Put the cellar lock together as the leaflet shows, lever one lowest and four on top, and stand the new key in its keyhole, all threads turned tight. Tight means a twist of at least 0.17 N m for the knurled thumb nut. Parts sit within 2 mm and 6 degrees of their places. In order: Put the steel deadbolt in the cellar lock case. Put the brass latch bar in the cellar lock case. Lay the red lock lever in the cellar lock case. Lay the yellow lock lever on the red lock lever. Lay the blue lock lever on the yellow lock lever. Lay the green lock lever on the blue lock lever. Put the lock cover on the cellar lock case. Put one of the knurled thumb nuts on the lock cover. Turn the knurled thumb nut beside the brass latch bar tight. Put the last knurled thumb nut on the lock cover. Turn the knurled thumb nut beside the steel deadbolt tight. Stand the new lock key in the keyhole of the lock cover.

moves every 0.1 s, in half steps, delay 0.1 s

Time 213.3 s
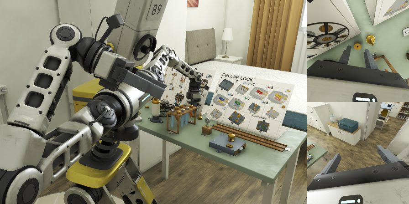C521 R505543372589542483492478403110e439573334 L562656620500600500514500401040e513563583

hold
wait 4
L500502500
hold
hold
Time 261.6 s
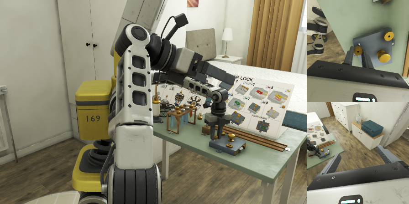C521 R538543394589542520531478408110e492573334 L575653527500600500596500529024e523587575

L497502509
L498502511
L498502508
L499504503
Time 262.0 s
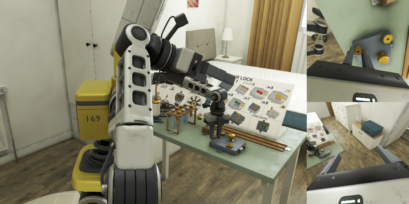C521 R538543394589542520531478408110e492573334 L575654529500600500596500529024e522587576

L500506500
L500508500
L500510500
L500510500
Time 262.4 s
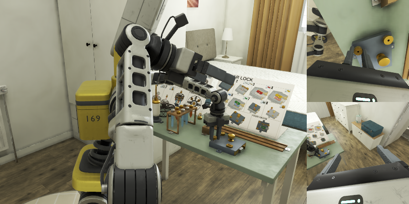C521 R538543394589542520531478408110e492573334 L575655529500600500596500529024e521588576

L500510500
L500510500
L500508500
hold
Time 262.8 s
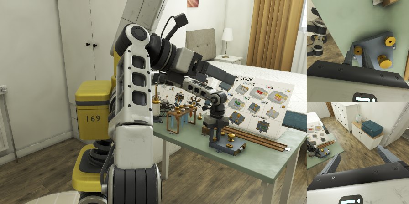C521 R538543394589542520531478408110e492573334 L574657529500600500596500529024e521589576

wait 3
L502504499500548500500
L500502500500598500500
L500502500499616498500
L502502499498618501500
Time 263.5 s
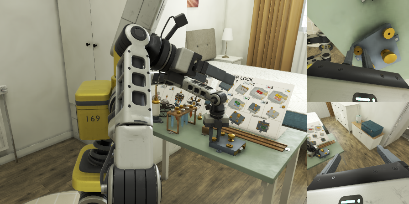C521 R538543394589542520531478408110e492573334 L574657529500600501598500482024e521588576

L503502501500620500500e503488501
L504502499499620498500
L504502499499618498500
L504502499499618498500
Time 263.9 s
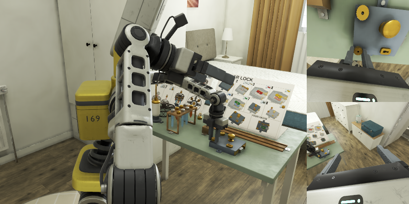C521 R538543394589542520531478408110e492573334 L574657529499600501556501417024e522587576

L506502498499618498500
L506502498497618499500
L507502496497620499500e505492497
L507502496499620498500e507490496
